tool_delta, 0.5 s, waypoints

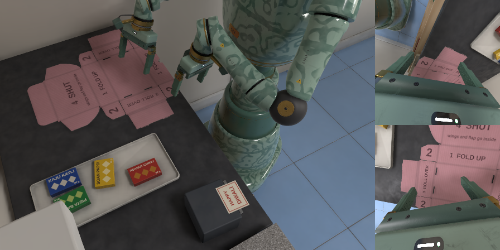R -175 758 811, -27 91 -32, -75 1 66, 110. L 5 767 716, -27 96 -3, -69 -22 -69, 110. Base. Camera 880, 0 81 59, 100 0 0

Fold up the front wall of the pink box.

R500500500 L500500500500500500500 B549524348
